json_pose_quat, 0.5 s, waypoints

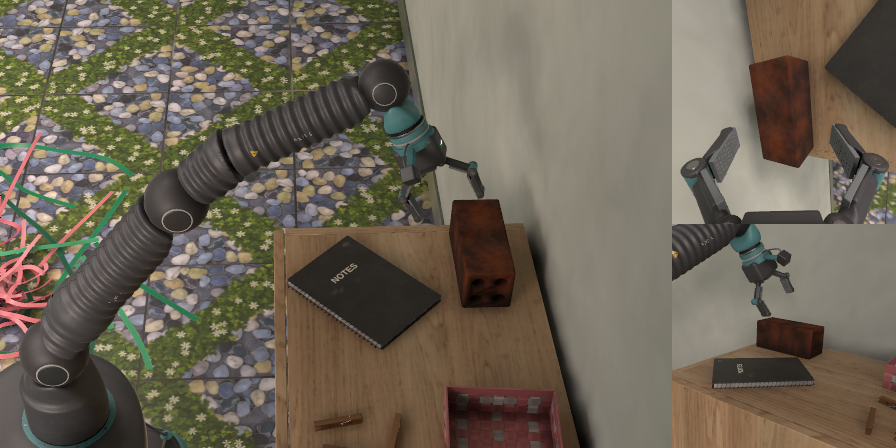R 39 -683 961, -26 -48 -84, 7 86 -51, 96. Camera -1289 -420 2148, 74 -4 -68, -5 -100 1
{"arm": {"position": [0.039, -0.683, 0.961], "rotation": [0.117, -0.069, -0.957, 0.257], "gripper": 0.096}}

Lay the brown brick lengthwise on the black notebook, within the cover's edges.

{"arm": {"position": [0.048, -0.703, 0.950], "rotation": [0.146, -0.040, -0.956, 0.252]}}
